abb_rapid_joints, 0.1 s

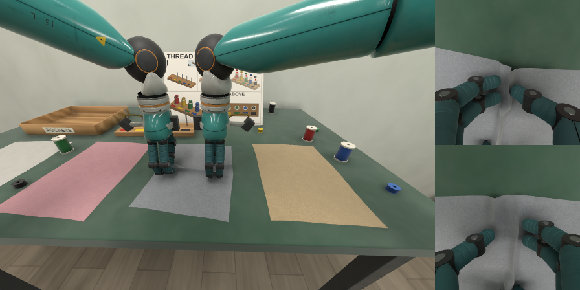R joints 85 19 -80 67 83 -78 -117, 484 27 17, -2 1 -100, -100 -5 2, 34, tips 0 -25 145, 12 26 147, -12 26 147. L joints 90 46 -98 87 -86 63 61, 481 146 14, -3 -2 -100, 100 4 -3, 11, tips 0 13 141, 12 -16 143, -12 -14 143. Torso joints 482. Base. Head 3 32. Camera 197 5 259, 85 5 -53, 5 -100 0
T_ROB_R: MoveAbsJ [84.7,19.3,-79.9,67.4,82.8,-77.9,-117.4], vmax, fine, tool0;
T_ROB_R: g_MoveTo 33.7;
T_ROB_R: Set_thumb [0.0,-24.7,144.9];
T_ROB_R: Set_index [11.5,26.1,146.8];
T_ROB_R: Set_middle [-11.5,26.2,146.9];
T_ROB_L: MoveAbsJ [89.6,46.0,-98.0,87.5,-86.1,62.8,60.8], vmax, fine, tool0;
T_ROB_L: g_MoveTo 10.8;
T_ROB_L: Set_thumb [0.0,12.7,140.6];
T_ROB_L: Set_index [11.5,-16.0,143.1];
T_ROB_L: Set_middle [-11.5,-14.4,143.0];
Set_torso [482.0];
Set_base [0.0,0.0,0.0];
Set_head [3.1,32.1];

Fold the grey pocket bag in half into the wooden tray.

T_ROB_R: MoveAbsJ [84.6,19.0,-80.0,66.7,82.8,-77.9,-117.8], vmax, fine, tool0;
T_ROB_R: g_MoveTo 24.6;
T_ROB_R: Set_thumb [0.0,-17.7,142.9];
T_ROB_R: Set_index [11.5,20.1,144.8];
T_ROB_R: Set_middle [-11.5,19.2,144.9];
T_ROB_L: MoveAbsJ [89.7,46.0,-97.9,87.4,-86.0,62.9,60.7], vmax, fine, tool0;
T_ROB_L: g_MoveTo 0.0;
T_ROB_L: Set_thumb [0.0,8.8,140.6];
T_ROB_L: Set_index [11.5,-11.0,143.1];
T_ROB_L: Set_middle [-11.5,-9.4,143.0];
Set_base [-0.1,0.0,0.0];
